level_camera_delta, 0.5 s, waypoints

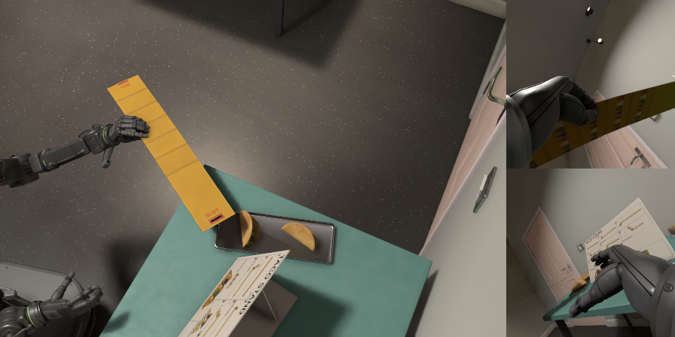R -417 1482 534, 58 5 81, 76 -39 -52, 81, tips 13 -10 103, 18 89 104, 3 90 105, -11 90 102, -24 88 86. L -297 1461 954, 98 -9 -15, 11 98 15, 0, tips 13 -34 104, 17 -43 106, 3 -42 104, -10 -39 102, -23 -40 91. Base. Camera 1592, 0 87 50, 100 0 0

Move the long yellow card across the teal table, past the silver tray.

R500500500500500500500 L500500500500500500500t499477488i499518491m501505497r500503498l500500500 B500465524
